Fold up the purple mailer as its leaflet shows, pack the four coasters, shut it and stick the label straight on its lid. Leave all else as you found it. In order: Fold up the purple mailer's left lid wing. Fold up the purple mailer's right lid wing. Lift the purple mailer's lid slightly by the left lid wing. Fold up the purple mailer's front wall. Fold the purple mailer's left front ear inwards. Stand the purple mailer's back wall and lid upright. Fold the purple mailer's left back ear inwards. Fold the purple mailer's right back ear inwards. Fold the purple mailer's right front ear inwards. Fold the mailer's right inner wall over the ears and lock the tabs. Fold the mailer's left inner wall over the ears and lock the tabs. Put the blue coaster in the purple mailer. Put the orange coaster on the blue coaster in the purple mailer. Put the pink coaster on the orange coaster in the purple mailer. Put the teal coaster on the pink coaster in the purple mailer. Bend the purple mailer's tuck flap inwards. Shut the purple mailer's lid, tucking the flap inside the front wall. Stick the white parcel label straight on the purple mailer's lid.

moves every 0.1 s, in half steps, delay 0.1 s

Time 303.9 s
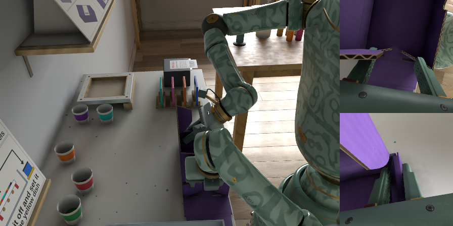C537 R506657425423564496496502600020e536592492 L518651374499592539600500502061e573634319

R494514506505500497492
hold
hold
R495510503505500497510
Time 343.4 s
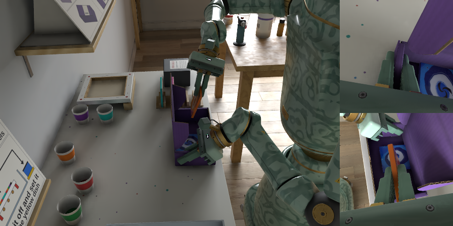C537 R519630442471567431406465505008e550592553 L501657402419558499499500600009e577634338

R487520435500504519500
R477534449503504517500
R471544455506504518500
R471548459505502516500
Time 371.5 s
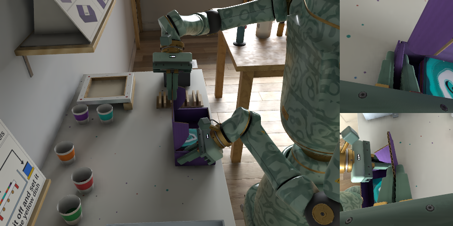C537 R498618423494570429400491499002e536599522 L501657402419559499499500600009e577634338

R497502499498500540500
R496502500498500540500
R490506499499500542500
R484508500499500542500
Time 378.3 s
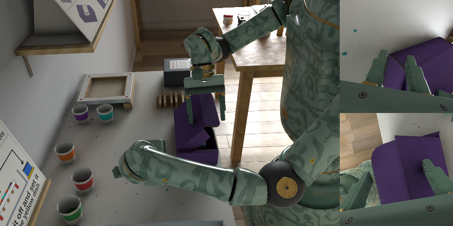C537 R524635418509589455400509499081e542618503 L492653396519572566499433574030e552620347

L506514573
L508512569
L510508557
L515504545e505518520
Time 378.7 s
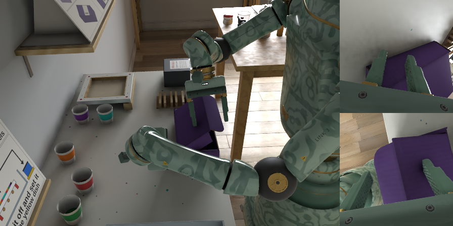C537 R526636417512588455401513499081e542619503 L493656409519573566499433574030e552624354

L513502530
L507500512
hold
hold
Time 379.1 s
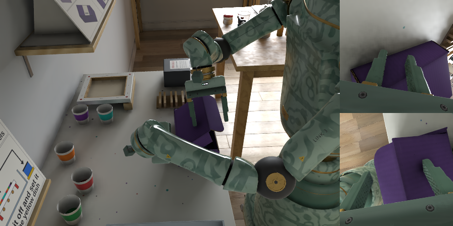C537 R526636417512588455401513499081e542619503 L495656416519573566499433575030e552626357

hold
hold
hold
L502500499
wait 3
R500500500500500500466
hold
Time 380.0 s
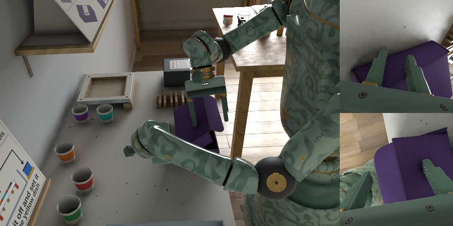C537 R526636417512588455401513499078e542619503 L495656416519573566499433574030e553626357

hold
hold
R503502501500500504500 L504498500500498500500
R504502502500498512500e507512500 L512498500500496500500
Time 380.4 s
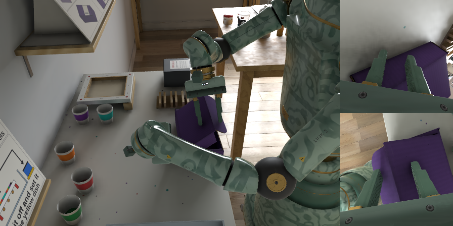C537 R526636417512588455401513499047e542619503 L495656416518573566499433574030e553626357

R504500502500498519500 L514498501500494500500
R502500503500498523500 L510500501
R503500505500498523500
R503500505499498522500
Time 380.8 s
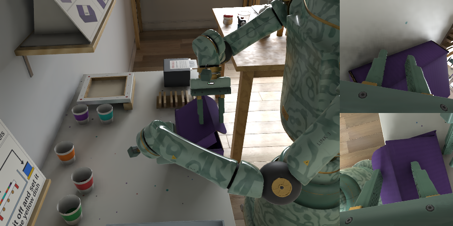C537 R526636418500589455400499498047e544621504 L497656415516573566497433574030e555628355

R502502503499498522500
R498504501498498524500
R494508501499498526500
R488514500501500525500e521524499
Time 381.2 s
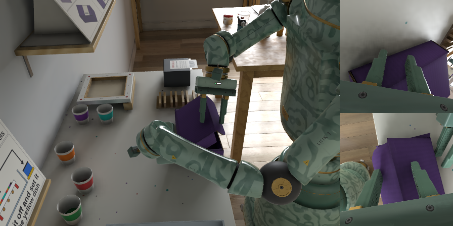C537 R526637418486587453402482496047e546624506 L497656416516573566497433574030e555628355

R482516501500500516500
R481516500
R478514499501500495500
R480512498501500486500
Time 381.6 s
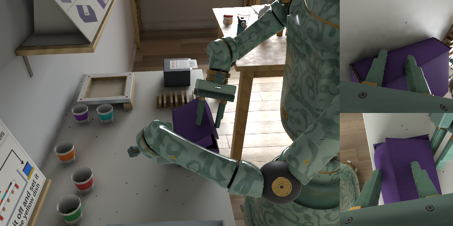C537 R523640418478586453404473496047e549627506 L497656416516573566497433574030e555628355

R483508499501500486500
R488504500499500491500
R494506501500502500500
R498510501500502512500
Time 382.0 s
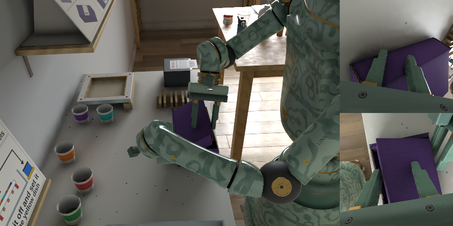C537 R520641418486587453402482496047e548626505 L497656416516573566497433574030e555628355

R503514501500500519500
R505518501499500522500
R507520500500502512500
R510520501502500492500
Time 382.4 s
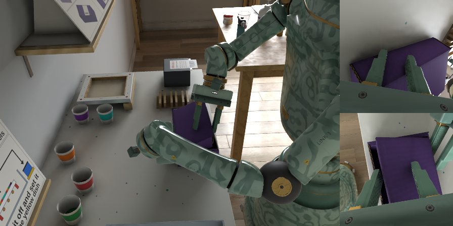C537 R521644418476585453404471496048e551629506 L497656416516573566497433574030e555628355

R509516499501500483497
hold
hold
hold
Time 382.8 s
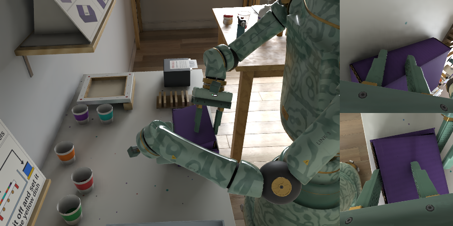C537 R522646418481586454403476496046e551630506 L497656416516573566497433574030e555628355

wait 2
R512506500501500497524
R519510500
R523510500500500500500
R521506499e513514499
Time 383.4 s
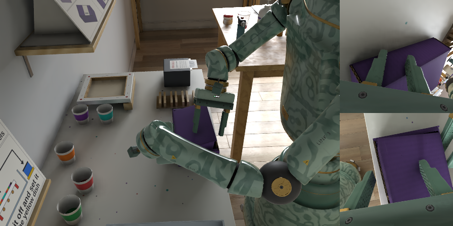C537 R524647419481587454403476496071e552631507 L497656416517573566497433574030e555628355

R519512500
R513516499500500500500
R509520499
R509520499
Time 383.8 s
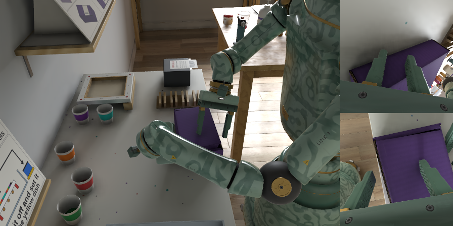C537 R527649419479586454403475496071e555633507 L497656416517573566497433574030e555628355

R509522499
R506522499
R504516500
R504516500
